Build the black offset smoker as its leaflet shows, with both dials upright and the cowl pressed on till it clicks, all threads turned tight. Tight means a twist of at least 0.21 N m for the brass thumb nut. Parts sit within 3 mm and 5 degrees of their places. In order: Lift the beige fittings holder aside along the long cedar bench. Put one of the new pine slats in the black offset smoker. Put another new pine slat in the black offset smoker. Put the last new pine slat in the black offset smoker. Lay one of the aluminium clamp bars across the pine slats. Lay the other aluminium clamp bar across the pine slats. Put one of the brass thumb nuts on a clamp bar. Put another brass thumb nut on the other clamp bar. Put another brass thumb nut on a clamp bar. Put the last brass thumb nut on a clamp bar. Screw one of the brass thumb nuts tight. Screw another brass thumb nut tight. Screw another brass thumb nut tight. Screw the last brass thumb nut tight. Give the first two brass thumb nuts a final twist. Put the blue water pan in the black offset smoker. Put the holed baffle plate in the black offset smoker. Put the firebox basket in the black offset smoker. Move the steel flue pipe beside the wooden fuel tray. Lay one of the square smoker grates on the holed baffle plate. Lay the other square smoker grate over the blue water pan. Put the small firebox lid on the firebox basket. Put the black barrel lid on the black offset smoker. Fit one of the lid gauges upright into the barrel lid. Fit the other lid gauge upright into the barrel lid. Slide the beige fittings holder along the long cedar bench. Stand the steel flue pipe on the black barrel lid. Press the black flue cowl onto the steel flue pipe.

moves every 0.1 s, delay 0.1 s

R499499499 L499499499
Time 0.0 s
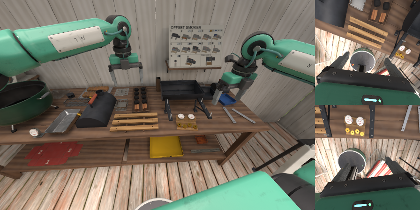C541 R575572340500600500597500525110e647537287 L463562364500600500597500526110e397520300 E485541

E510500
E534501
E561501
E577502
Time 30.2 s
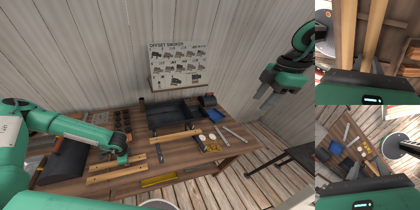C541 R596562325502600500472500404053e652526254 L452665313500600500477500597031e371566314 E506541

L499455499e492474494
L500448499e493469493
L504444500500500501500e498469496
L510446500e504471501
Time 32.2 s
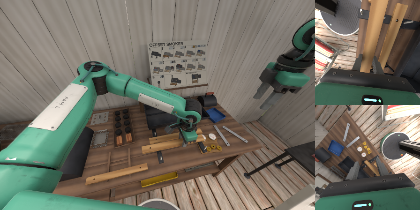C541 R595562324502600500472500404053e651525254 L532622321500600500477500597031e445544338 E506541

L514498501
L503498500
hold
hold
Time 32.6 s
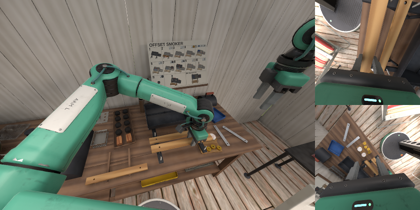C541 R595562324502600500472500404053e651525254 L541622321500600500477500597031e452545337 E506541

hold
hold
L500511499
L500522499501500500500
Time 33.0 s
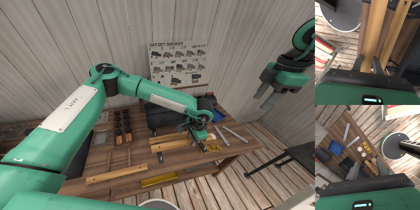C541 R595562324502600500472500404053e651525254 L541622321500600500477500597031e452545337 E506541

L499524499
L499520499
L499514499
L499509499
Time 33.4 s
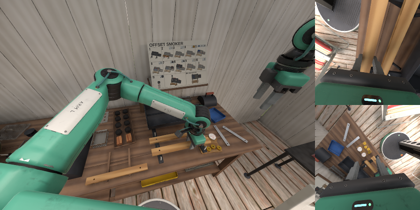C541 R595562324502600500472500404053e651525254 L541631321500600501477499597031e454550337 E506541

L499507499
L499506499
L499503499
hold
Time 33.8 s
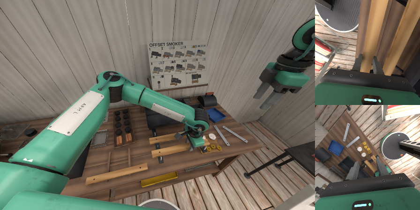C541 R595562324502600500472500404053e651525254 L541635321500600501477499597031e454552338 E506541

L499500499
hold
R500499498 L499500499500500500511
R509498491500502500500
R519498482500504500500 L499497499
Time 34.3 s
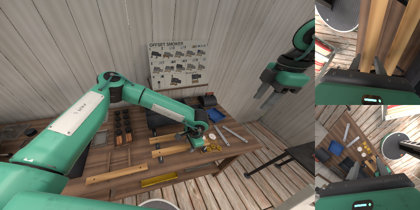C541 R596562324502600500471500404053e651525254 L541636321500600500477500597042e454552338 E506541

R530497474500506500500 L498484499
R535497469500507500500 L494471498500500500506
R536497468500507500500 L478469494
R534497470500507499500 L461476489
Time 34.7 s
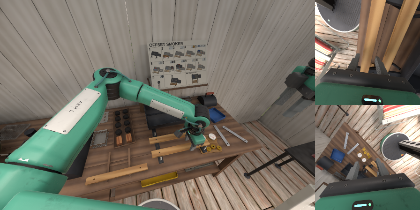C541 R609561313501600500463500407053e656534242 L539628321500600501477500597048e452549338 E506541

R527497476500506499500 L449486487
R519498482499504500500 L445494486e453490500
R510498491499502500500 L444498486e453491497
L445500486
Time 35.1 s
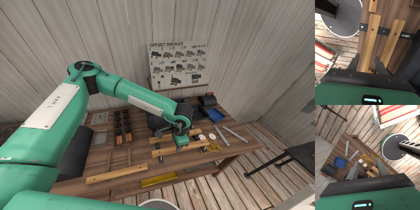C541 R620561304501600499456500410053e660544231 L518623316501600501477499597048e434543338 E506541

R499499499 L445500485
L444500485
L445503485
L446508485e452503484
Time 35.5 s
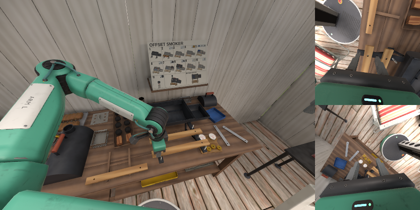C541 R621561304501600499456500410053e660544230 L495623310501600501477499597048e413541335 E506541

L449518486e453508484
L454526487e459517484
L460534489e465522486
L466538491
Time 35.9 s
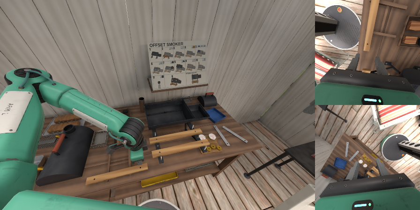C541 R621561304501600499456500410053e660544230 L474632304501600501477500597048e392545328 E506541

L474533493500499500500
L481525494
L490513496
hold
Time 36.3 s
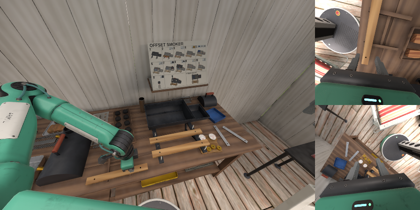C541 R621561304501600499456500410053e660545230 L465645302501600500476500597048e382555323 E506541

hold
hold
L500512500
L500526500500500501500e509515506
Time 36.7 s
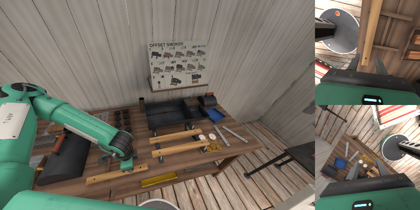C541 R621561304501600499456500410053e660545230 L464646302500600501477500597048e381556323 E506541

Re499496500 L500532500
L500531500
L500524499
L499517498500501500500
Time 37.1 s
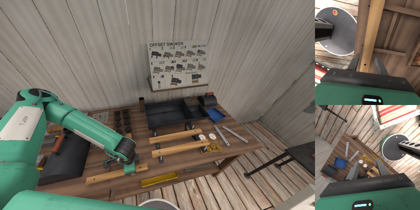C541 R621561304501600499456500410053e660543230 L465659302499600500477500597048e385563325 E506541

L499508499
hold
hold
L500499500500500500460
L500499500500500500460
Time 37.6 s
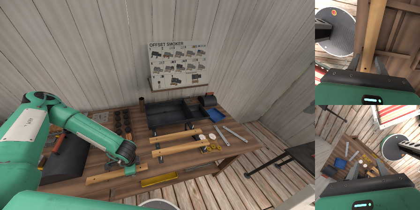C541 R621561304501600499456500410053e660543230 L465662302499600500477500597048e386567325 E506541

L499499499500500499460
L499499499500500499468
hold
hold
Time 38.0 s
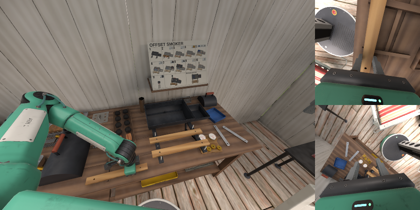C541 R621561304501600499456500410053e660543230 L465662302499600500477500597031e385566325 E506541

hold
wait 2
L499485499
L499468499
Re500499501 L499455499e494468497
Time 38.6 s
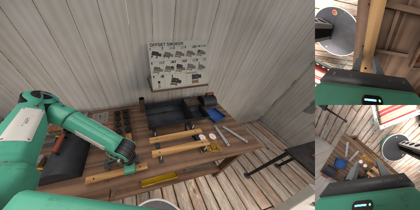C541 R621561304501600499456500410053e660543230 L465658302500600500477500597031e385565325 E506541

L500448499e495463496
L503445501500500501500e496463496
L508447503e503465498
L521455508e518468507
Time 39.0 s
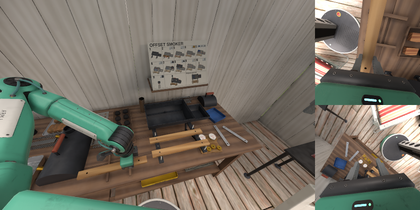C541 R621561304501600499456500410053e660544230 L466636302500600500477500597031e382551323 E506541

L534465512e532475515
L544479516e544485520
L549490518e549493521
L551495519e549499520
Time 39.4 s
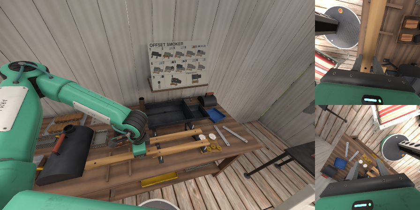C541 R621561304501600499456500410053e660543230 L482623308499600500477500597031e394540328 E506541

L551497518e549502517
L551498518e548503514
L551498519e549502510
L551497519
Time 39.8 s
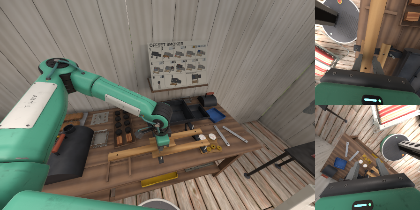C541 R621561304501600499456500410053e660544230 L504622316499600499477500597031e416540336 E506541

L551497518
L551497519
L550498519
L549497518
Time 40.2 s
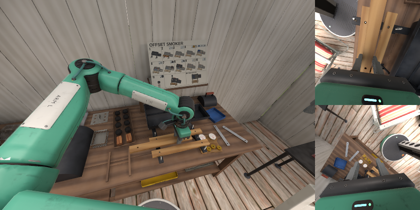C541 R621561304501600499456500410053e659543230 L526621325499600499477500597031e436541338 E506541

L547497517
L538498514
L528499511
L514499506
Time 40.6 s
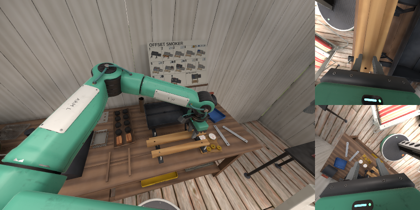C541 R620561304501600499456500410053e659543230 L546620332499600499477500597031e456545337 E506541

hold
hold
hold
hold
